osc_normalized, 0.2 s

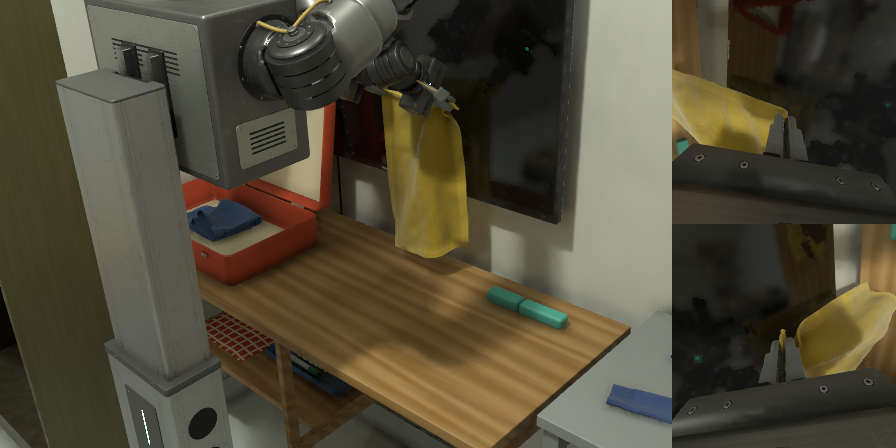R 584 -96 1201, 81 1 -59, -59 0 -81, 7. L 583 95 1201, 84 0 -54, 54 0 84, 4. Base. Camera -670 -1122 1727, 60 67 -44, 72 -69 -7

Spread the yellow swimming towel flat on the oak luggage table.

[-0.005, -0.004, -0.106, 0.025, 0.030, 0.007, 0.87, -0.002, 0.001, -0.105, -0.020, 0.047, -0.010, 1.00, 0.000, 0.000, 0.000]
